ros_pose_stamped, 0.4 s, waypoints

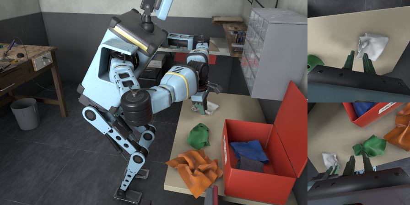R 458 -252 152, 22 20 -95, -23 -94 -25, 24. L 433 -44 70, 23 24 -94, 30 90 30, 26. Base. Camera 430 -1146 672, -19 85 -49, 97 22 0
right_pose: {position: {x: 0.4576, y: -0.2516, z: 0.1520}, orientation: {x: -0.980, y: 0.128, z: -0.099, w: 0.112}}
right_gripper: {position: 0.0238}
left_pose: {position: {x: 0.4325, y: -0.0441, z: 0.0699}, orientation: {x: 0.169, y: 0.971, z: 0.140, w: 0.093}}
left_gripper: {position: 0.0260}
base: {forward: 0.0000, left: 0.0000, turn_left: 0.000}

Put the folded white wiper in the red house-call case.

right_pose: {position: {x: 0.4577, y: -0.2515, z: 0.1520}, orientation: {x: -0.980, y: 0.128, z: -0.099, w: 0.112}}
left_pose: {position: {x: 0.4468, y: 0.0039, z: 0.1149}, orientation: {x: 0.176, y: 0.978, z: 0.042, w: 0.101}}
base: {forward: -0.0002, left: 0.0000, turn_left: 0.000}
